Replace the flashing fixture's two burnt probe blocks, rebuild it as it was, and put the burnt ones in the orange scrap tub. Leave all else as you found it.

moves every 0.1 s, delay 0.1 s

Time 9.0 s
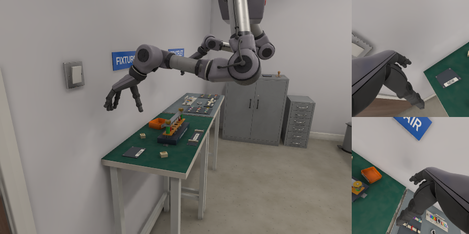C518 R524544618500600500404500529096t515488623i526605624m505606625r484606622l460602603e627507597 L453559467500600500596500471096t515512623i526395624m505394625r484394622l460398603e553517435

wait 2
Rr501490501l500498501
Rr504458494l505476507
Rr505437467l511447495
Rr504449447l512440467
Rr501477457l507461453
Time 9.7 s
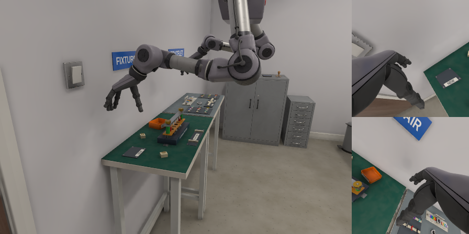C518 R524544618500600500404500529096t515488623i526605624m505606625r488563614l466575610e627507597 L453559467500600500596500471096t515512623i526395624m505394625r484394622l460398603e553517435

Rr500496479l502489466
Rr500499493l499501485
Rr500500495l500501494
Rr500501496 B499500503
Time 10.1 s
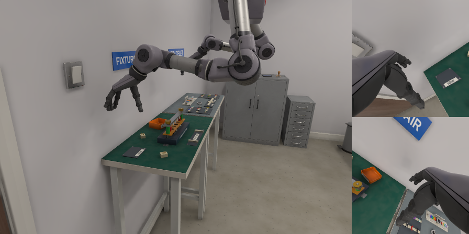C518 R524544618500600500404500529096t515488623i526605624m505606625r489539570l473537563e627507597 L453559467500600500596500471096t515512623i526395624m505394625r484394622l460398603e553517435

Rl500500498 B495500510
B490499520
B486499529
B482499539
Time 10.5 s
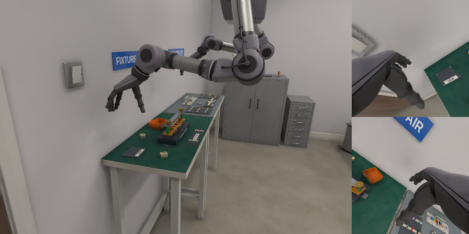C518 R523544616500600500404500526096t515488623i526605624m505606625r489540566l473537560e627507599 L456559463500600500596500473096t515512623i526395624m505394625r484394622l460398603e558517435

B477498548
B473497555
B471497561
B468497569
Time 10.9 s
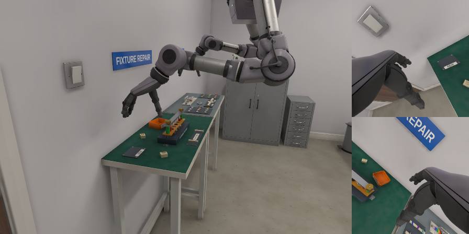C518 R521544607500600500401500513096t515488623i526605624m505606625r489540566l473538560e625507604 L475559446500600500599500487096t515512623i526395624m505394625r484394622l460398603e579517432

B465496574
B463495576
B462495579
B462496580
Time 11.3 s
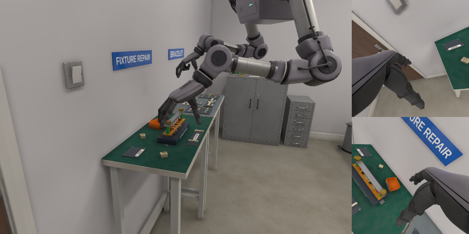C518 R518544592500600500400500491096t515488623i526605624m505606625r489540566l473538560e621507612 L509559425500600500600500509096t515512623i526395624m505394625r484394622l460398603e614517434

B462496581
B464495577
B465495574
B467496570
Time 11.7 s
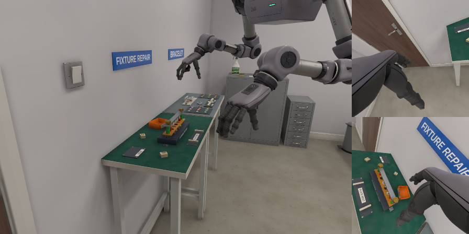C518 R519544575500600500406500467096t515488623i526605624m505606625r489540566l473538560e614507620 L551559411500600500594500533096t515512623i526395624m505394625r484394622l460398603e650517445

B469497566
B472497560
B475498554
B479498544
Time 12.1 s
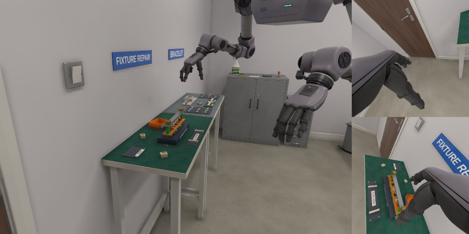C518 R523544562500600500414500448096t515488623i526605624m505606625r489540566l473538560e607507625 L587559408500600500586500551096t515512623i526395624m505394625r484394622l460398603e678517461

B483499535
B487499526
B492500517
hold
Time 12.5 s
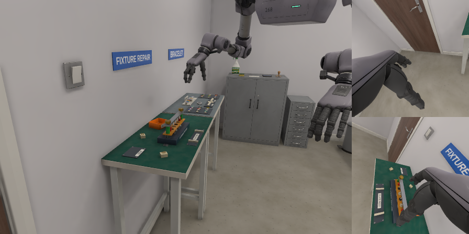C518 R527544555500600500421500439096t515488623i526605624m505606625r489540566l473538560e603507627 L608559409500600500579500561096t515512623i526395624m505394625r484394622l460398603e692517473

hold
hold
hold
hold
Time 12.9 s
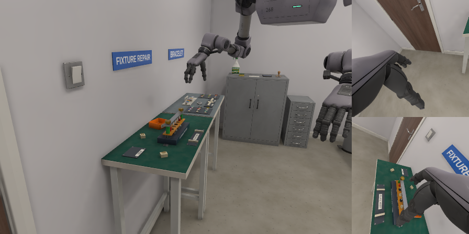C518 R527544554500600500421500438096t515488623i526605624m505606625r489540566l473538560e603507627 L610559409500600500579500562096t515512623i526395624m505394625r484394622l460398603e693517474

hold
R496505497500503500500t500503501i500497501m500497500
R491511493500508500500t500506501i499494501m500493500
R485519485500515500500t500509501i499491501m500490500
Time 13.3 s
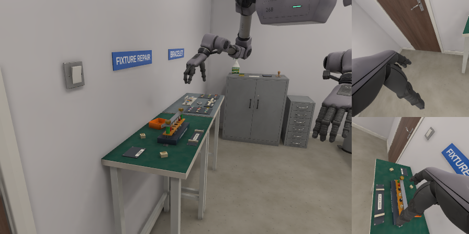C518 R526545553500600500419500441096t515489623i526604625m505605625r489540566l473538560e603508625 L610559410500600500579500562096t515512623i526395624m505394625r484394622l460398603e693517474

R478525479500522500500t500510501i499490500m500490500
R471529472500528500500t500511500i499490500m500490500
R467529469501531500500t500511500i499490500m500489500
R465530466501534500500t500511500i499490500m500489500
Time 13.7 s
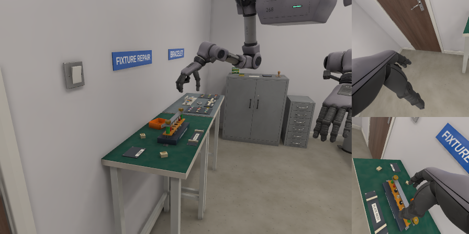C518 R515556544501600499404500473074t515502625i524591626m505592625r489540566l473538560e609521594 L610559409500600500579500562096t515512623i526395624m505394625r484394622l460398603e693517474

R465530465501534501500t500510500i499490500m500489500
R465529467501534501500t500511500i499490500m500489500
R465529468501533501500t500510500i499490500m500490500
R470528472500528501500t500508500i500495500m500495500
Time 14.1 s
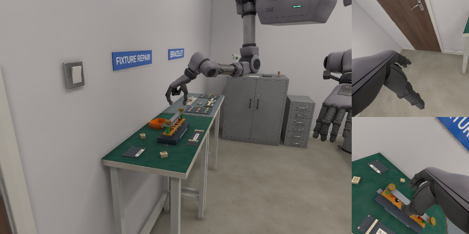C518 R500570529501600500403501524048t515515625i523578626m505578625r489540566l473538560e597525566 L610559409500600500579500562096t515512623i526395624m505394625r484394622l460398603e693517474

R476527478500523501500t500503500i500496500m500497500
R484522486500516501500t500499500
R491514492500509501500t500508499i499494499m500494499r500500499l500500499
R497507498t500501500i500500499m500499500r500499500l500500499
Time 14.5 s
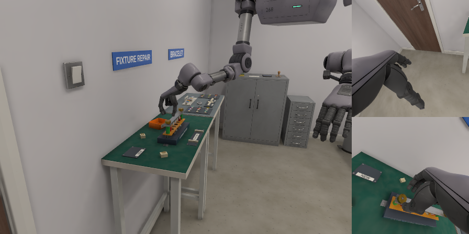C518 R491580520500600500414500551038t515519625i523573626m505573625r489540566l473538560e582523552 L610559409500600500579500562096t515512623i526395624m505394625r484394622l460398603e693517474

Ri500501500r500500501l500500499
Rr500500501l500500501
Rl500500501
hold
hold
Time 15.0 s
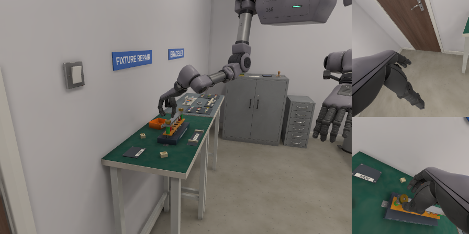C518 R490581520500600500415500552036t515521625i523573626m505572625r489540566l473538560e580522551 L610559409500600500579500562096t515512623i526395624m505394625r484394622l460398603e693517474

R501503500
R501508500500500499500
R501514501
R500516501
R500514500
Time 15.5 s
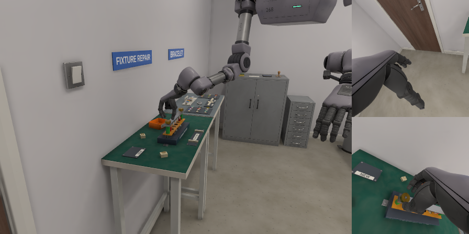C518 R491584520501600500415501552036t515521625i523573626m505572625r489540566l473538560e579522551 L610559409500600500579500562096t515512623i526395624m505394625r484394622l460398603e693517474

R499509499
R499504500
hold
hold
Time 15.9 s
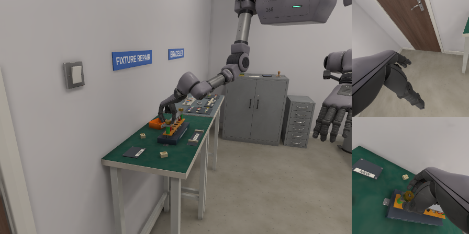C518 R490589520501600500415501552036t515521625i523573626m505572625r489540566l473538560e578522551 L610559409500600500579500562096t515512623i526395624m505394625r484394622l460398603e693517474

hold
R500500499500498500500t500503500i500498500m500498500
R500500500500497500500t500506500i499494500m500495500
R501500500500496500500
R500500500500494500500t500505500i499494500m500495500
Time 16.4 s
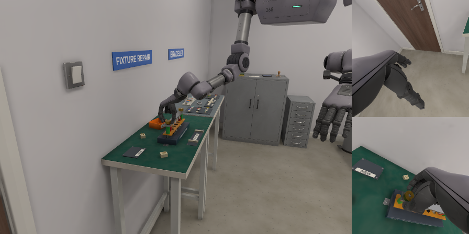C518 R490589520501600500414501551034t515522625i523572626m505571625r489540566l473538560e579522552 L610559409500600500579500562096t515512623i526395624m505394625r484394622l460398603e693517474

R500500500500485500500t500505500i499494500m500495500
R501500501500476500500t500505500m500495500
R501501501500466500500t500508498i500496499m500497499r500500499l500500499
R501501501500457500500t500516495i499492497m500494497r500500497l500500497
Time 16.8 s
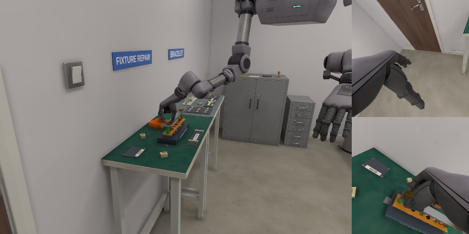C518 R491589520501600500405500530023t516527625i522565626m505566626r489540566l473538560e582524556 L610559409500600500579500562096t515512623i526395624m505394625r484394622l460398603e693517474

R501501501500453500500t501523492i499489496m500491496
R500500502499452500500m500490496r500500497
R500500502499453500500t501523492i499487496m500488496r500500497l500500498
R500500501499452500500r500500497l500500498
